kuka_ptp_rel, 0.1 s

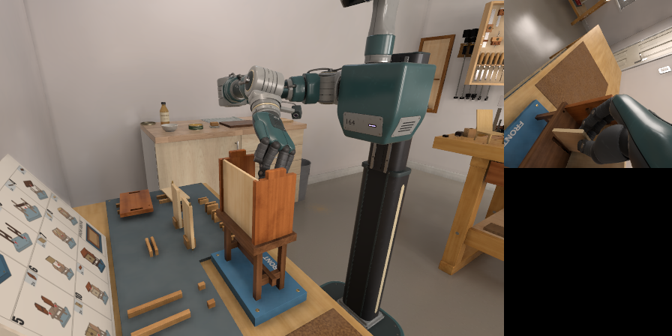R joints 86 27 -84 107 75 -55 -14, 512 110 221, 37 0 -93, 1 100 0, 2, tips 15 38 125, 23 56 125, 6 54 126, -10 43 57, -22 41 52. Torso joints 685. Base. Camera 788 511 418, -49 -81 -32, -86 52 2

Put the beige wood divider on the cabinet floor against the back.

PTP_REL {A1 -0.03, A2 -0.10, A3 0.00, A4 -0.20, A5 0.02, A6 0.03, A7 -0.12}
GRIP(0.0)
